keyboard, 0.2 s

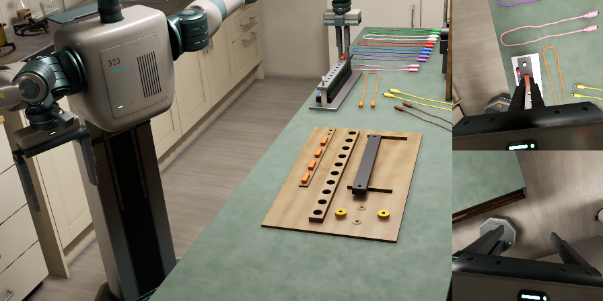R -432 694 1202, 0 100 0, -79 0 -62, 128. L 343 854 2291, 2 100 0, 91 -1 -42, 13. Base. Camera 960, -5 47 88, 99 11 0

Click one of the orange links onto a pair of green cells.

R> d1 w1 L> d1 r9 w1 x13
